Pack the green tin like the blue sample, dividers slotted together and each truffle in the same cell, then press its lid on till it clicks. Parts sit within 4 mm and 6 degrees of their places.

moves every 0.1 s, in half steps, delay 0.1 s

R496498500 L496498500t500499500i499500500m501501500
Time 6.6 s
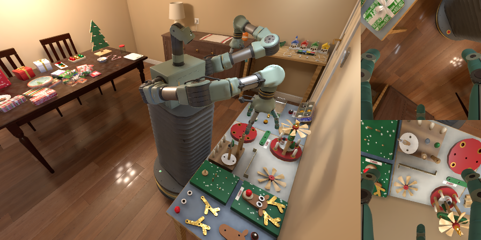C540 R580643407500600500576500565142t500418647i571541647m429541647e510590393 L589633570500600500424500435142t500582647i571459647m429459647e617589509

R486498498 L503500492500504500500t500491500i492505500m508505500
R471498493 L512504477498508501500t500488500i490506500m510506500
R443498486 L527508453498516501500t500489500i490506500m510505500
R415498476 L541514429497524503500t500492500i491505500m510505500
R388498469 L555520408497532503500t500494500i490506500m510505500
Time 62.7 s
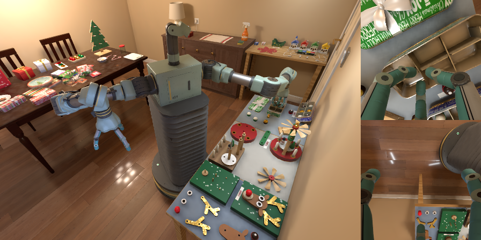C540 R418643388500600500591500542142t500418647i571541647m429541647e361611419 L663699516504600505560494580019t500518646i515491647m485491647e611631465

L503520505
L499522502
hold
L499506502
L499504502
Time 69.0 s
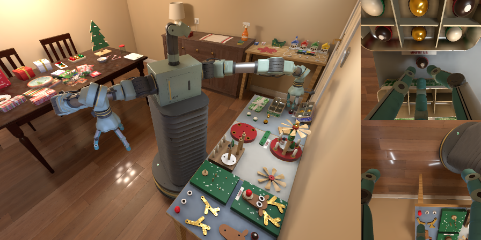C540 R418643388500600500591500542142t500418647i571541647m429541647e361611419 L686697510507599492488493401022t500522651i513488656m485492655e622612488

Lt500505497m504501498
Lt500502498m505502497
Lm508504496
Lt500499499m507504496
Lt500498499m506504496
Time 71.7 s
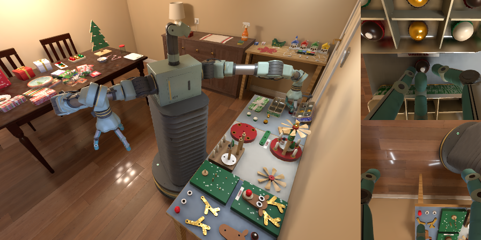C540 R419643388500600500591500542142t500418647i571541647m429541647e361611419 L685705510506600492488493401023t500530646i513488656m510506627e623618489

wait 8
Lt500499501
hold
hold
hold
Lt500499501
hold
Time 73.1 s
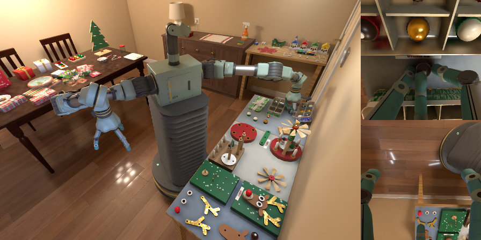C540 R418643388500600500591500542142t500418647i571541647m429541647e361611419 L685708510506600492488493401023t500529648i513488656m510506627e623620490

L498496501
Lt500498500
Lt500497499
hold
Lt500497499
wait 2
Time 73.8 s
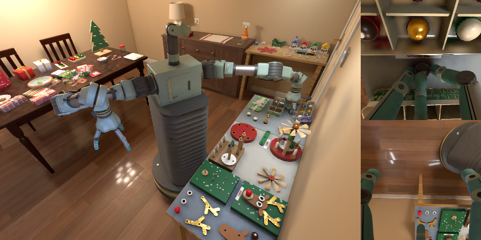C540 R418643388500600500591500542142t500418647i571541647m429541647e361611419 L685708510506600492488493401021t500526648i513487656m510506627e623620490

L498494501t500498500
L498488501
L499476502t500497499
L499462502500496500500
L497452505500476500500
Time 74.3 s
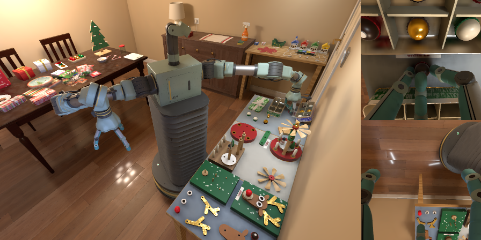C540 R419643388500600500591500542142t500418647i571541647m429541647e361611419 L685707510506600492488493401021t500525648i513486656m510506627e623619489

L494446509500450500500
L492454514501426498500
L492466516501412498500
L491478518501408498500
L491484518500406500500
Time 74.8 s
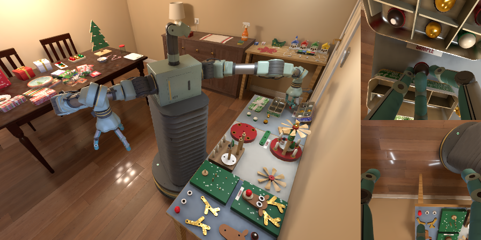C540 R418643388500600500591500542142t500418647i571541647m429541647e361611419 L684698512509599495522493403021t500524647i513486656m510506627e621614485

L491488518500406500500
L491490518500404500500
L491490518501404498500
L491490518501404498500
L491490518501404498500
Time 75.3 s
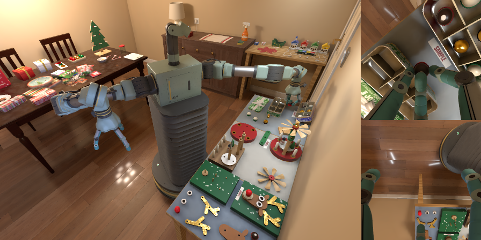C540 R418643388500600500591500542142t500418647i571541647m429541647e361611419 L683696516510599501578493437021t500524647i513486656m510506627e619618480

L491492518500404500500
L493492519500404500500
L493494519500404500500
L493494519501404498500
L492494521500404500500
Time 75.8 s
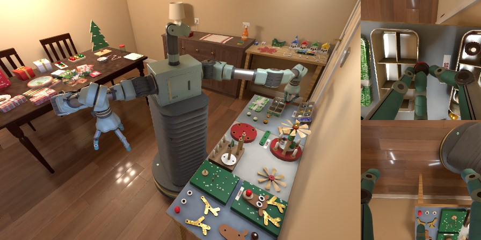C540 R418643388500600500591500542142t500418647i571541647m429541647e361611419 L681695519507599508600493499021t500524647i513486656m510506627e619624478

L493492519500404500500
L493492519500404500500
L493494519502404501500
L493494519502404501500
L492494521500404500500
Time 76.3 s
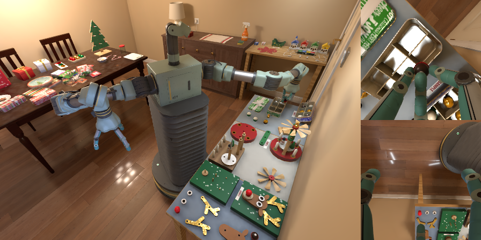C540 R418643388500600500591500542142t500418647i571541647m429541647e361611419 L680694523501599511578493562021t500524647i513486656m510506627e619630481

L492494521500404500500
L492494521500404500500
L492494521500404500500
L490496520500404500500
L492494521500404500500
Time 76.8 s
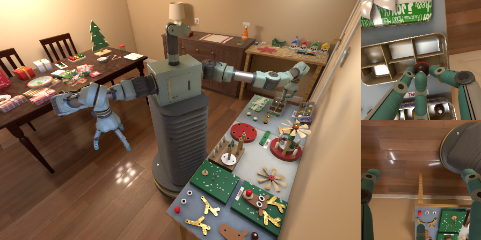C540 R418643388500600500591500542142t500418647i571541647m429541647e361611419 L678693527493599510522492597021t500524647i513486656m510506627e621634487

L492496521500404500500
L492494521499404502500
L490496520499404502500
L490494520499404502500
L490496520500404500500
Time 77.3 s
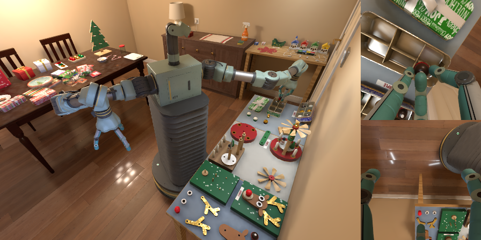C540 R419643388500600500591500542142t500418647i571541647m429541647e361611419 L677693531488599503457492590021t500524647i513486656m510506627e623636494

L492494521500404500500
L492494521500404500500
L490494520500406500500
L490496520500406500500
L490496520498404499500
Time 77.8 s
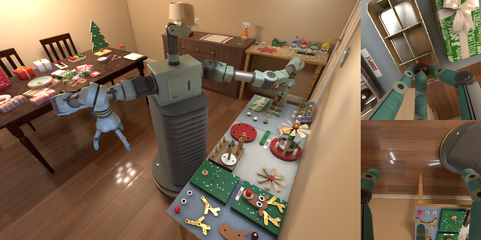C540 R419643388500600500591500542142t500418647i571541647m429541647e361611419 L676692534488599495410492543021t500524647i513486656m510506627e624639500

L490496520498404499500
L490496520498404501500
L490498520499404502500
L490498520499406502500
L491500518500410500500e493522496
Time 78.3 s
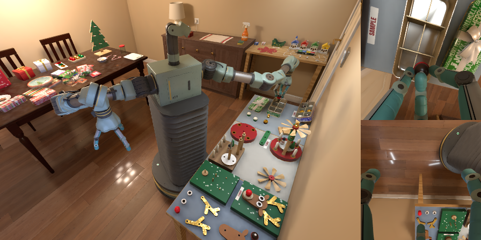C540 R419643388500600500591500542142t500418647i571541647m429541647e361611419 L674692538494599488403491478021t500524647i513486656m510506627e623644503

L490504516500418500500e495512488
L493512513498438499500e492514490
L494518509500460500500
L496516507500480500500
L497508503
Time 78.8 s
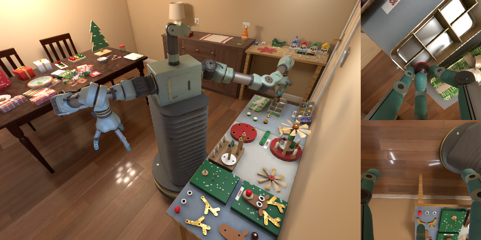C540 R418643388500600500591500542142t500418647i571541647m429541647e361611419 L673694541501599486427491432021t500524647i513486656m510506627e622647502

hold
hold
L499508502503504495500
L499520502506506491500
L499540502508506492500
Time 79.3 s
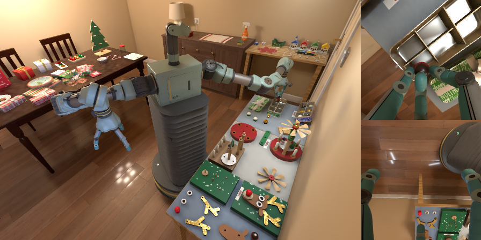C540 R418643388500600500591500542142t500418647i571541647m429541647e361611419 L673696541502599487429492430021t500524647i513486656m510506627e622649502

L499552502505504495500
L499550502
L499540502
hold
L498508501
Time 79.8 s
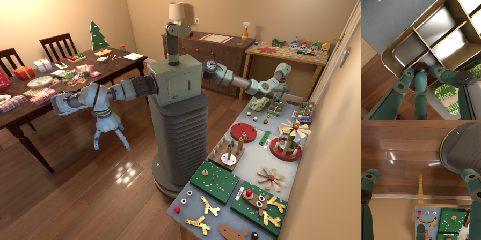C540 R419643388500600500591500542142t500418647i571541647m429541647e361611419 L674706541505599490427496431021t500524647i513486656m510506627e619657502

hold
Lt500499500
Lm499501501
hold
Lt500501500
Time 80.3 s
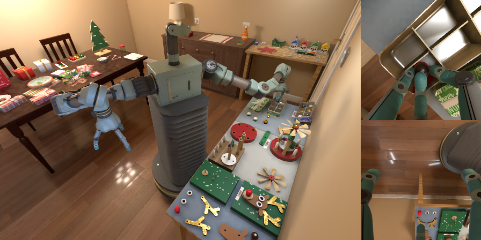C540 R418643388500600500591500542142t500418647i571541647m429541647e361611419 L673706541505599490427497431021t500524647i513486656m511506626e618658502

hold
Lt500501500i500501500
Lt500501500m499499501
Lt500501500
Lt500501500
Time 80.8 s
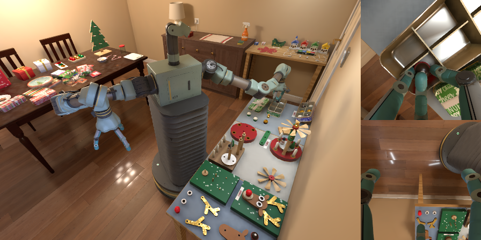C540 R418643388500600500591500542142t500418647i571541647m429541647e361611419 L673706541505599490427496431022t500526648i513486656m510506627e618658502

Lt500501500m499499501
hold
Lt500501500
hold
hold
L501498502m499500501
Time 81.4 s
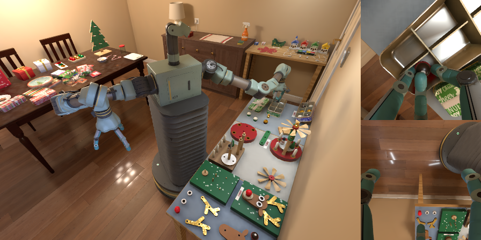C540 R418643388500600500591500542142t500418647i571541647m429541647e361611419 L673706541505599490427496431023t500528648i513487656m510506627e618658502

L503498503
hold
hold
hold
Lm500500499
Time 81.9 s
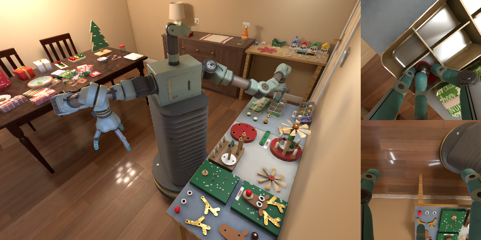C540 R418643388500600500591500542142t500418647i571541647m429541647e361611419 L674706541505599490427497431023t500528648i513487656m510506626e619658503

hold
hold
Lt500502500
hold
hold
Lt500502500
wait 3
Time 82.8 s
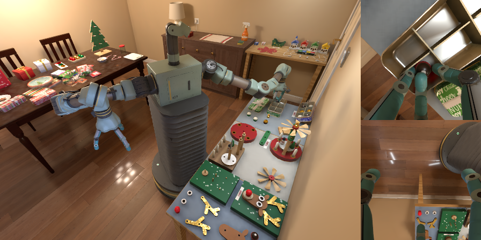C540 R418643388500600500591500542142t500418647i571541647m429541647e361611419 L674706541505599490427497431025t500531648i513487656m510506626e619658503

hold
hold
L498480501
L498460501
L496434499500502500500
L492422492500506500500
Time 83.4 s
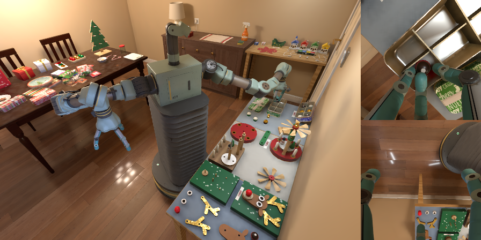C540 R419643388500600500591500542142t500418647i571541647m429541647e361611419 L674703541505599490427496432025t500531648i513487656m510506626e619657502

L471434461499522498500
L449456427499540498500
L432478399498554499500
L424488387498562499500
L421492384498564499500
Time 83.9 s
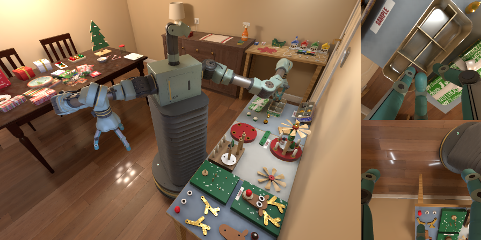C540 R419643388500600500591500542142t500418647i571541647m429541647e361611419 L666693530504599488414497449025t500531648i513487656m510506626e619648488

L419496383496564499500
L419498383496564501500
L421498384498564501500
L421496384498566501500
L423496386498564501500
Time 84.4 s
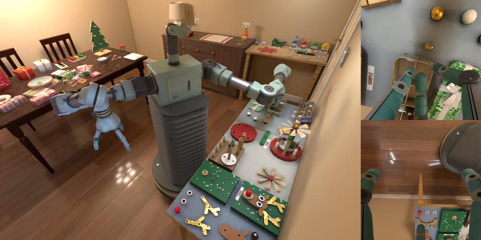C540 R418643388500600500591500542142t500418647i571541647m429541647e361611419 L650693506499599486400497491025t500532648i513487656m510506626e608641463

L425500391498560501500
L433504402498554501500
L453514429498540501500
L471522459498524501500
L490522485
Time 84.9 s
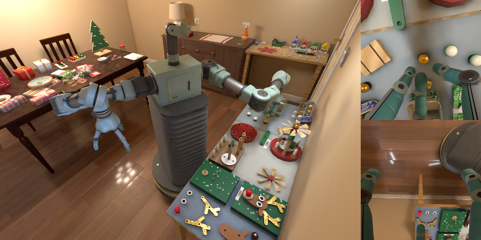C540 R418643388500600500591500542142t500418647i571541647m429541647e361611419 L637694486493599486404497529025t500532648i513487656m510506626e593637445

L497514497
hold
hold
hold
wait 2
L501498502
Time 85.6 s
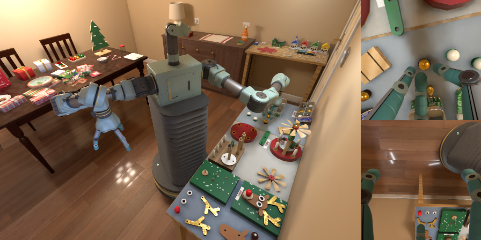C540 R418643388500600500591500542142t500418647i571541647m429541647e361611419 L636697484492599486405497532025t500532648i513487656m510506626e591639444

L503500503
hold
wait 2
L499512504
L498528506
L498548508
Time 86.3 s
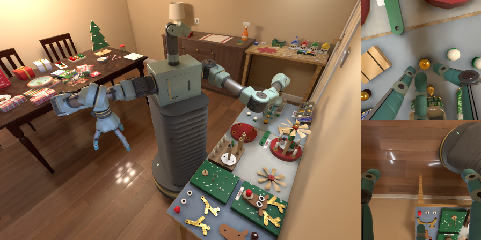C540 R418643388500600500591500542142t500418647i571541647m429541647e361611419 L636697485492599486405497531025t500532648i513487656m510506626e591639444

L500556506499500502500e494548509
L501550504
L501536502
hold
L499508502
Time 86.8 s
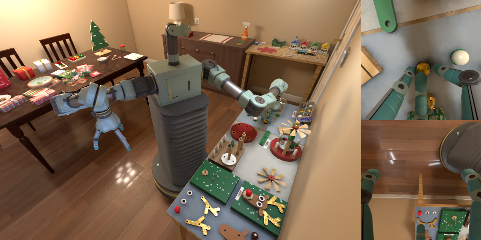C540 R418643388500600500591500542142t500418647i571541647m429541647e361611419 L636707485491599486405496531025t500532648i513487656m510506626e591647446

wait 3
Lt500499500
hold
hold
Lt500499500
hold
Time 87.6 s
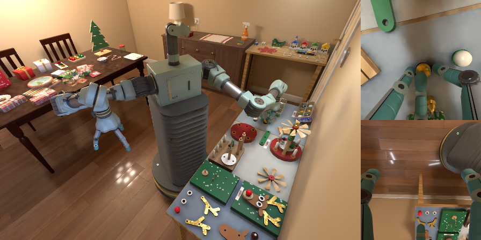C540 R418643388500600500591500542142t500418647i571541647m429541647e361611419 L636708485491599486405496531024t500530648i513487656m510506626e590649446

Lt500499500
Lt500499500
hold
Lt500499500
Lt500499500
Lt500499500
Lt500499500
Lt500499500
Lt500498500
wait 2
